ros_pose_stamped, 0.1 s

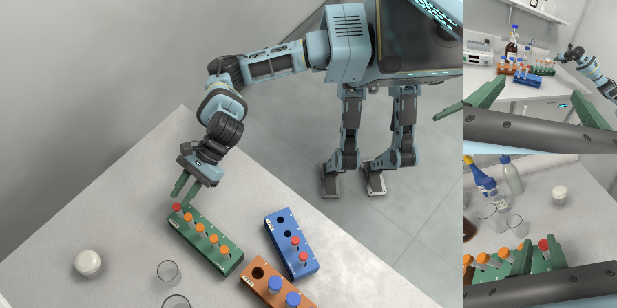R 486 -705 156, 59 -59 -55, -71 -71 1, 26. L 415 -47 259, 34 -93 -10, -94 -35 6, 110. Camera 919 -547 1175, -47 -2 -88, 4 100 -4
right_pose: {position: {x: 0.4862, y: -0.7046, z: 0.1555}, orientation: {x: 0.815, y: -0.335, z: 0.436, w: 0.183}}
right_gripper: {position: 0.0258}
left_pose: {position: {x: 0.4145, y: -0.0466, z: 0.2594}, orientation: {x: 0.619, y: -0.405, z: 0.539, w: 0.402}}
left_gripper: {position: 0.1100}

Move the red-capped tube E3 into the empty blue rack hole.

right_pose: {position: {x: 0.4867, y: -0.7060, z: 0.1525}, orientation: {x: 0.814, y: -0.337, z: 0.436, w: 0.184}}
left_pose: {position: {x: 0.4145, y: -0.0465, z: 0.2594}, orientation: {x: 0.619, y: -0.405, z: 0.540, w: 0.401}}
